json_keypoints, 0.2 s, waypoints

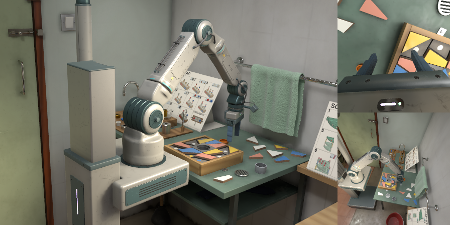R 586 13 98, 0 0 -100, -95 -32 1, 81. Base. Camera -771 -1030 717, 65 70 -29, 74 -67 3
{"arm": {"points": [586.1, 13.6, 217.6, 633.4, 29.3, 97.4, 537.8, -3.3, 97.9]}, "base": [0.0, 0.0, 0.000]}

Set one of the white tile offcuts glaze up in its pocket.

{"arm": {"points": [639.2, -26.2, 210.5, 687.1, -9.2, 90.7, 592.4, -44.3, 90.4]}}
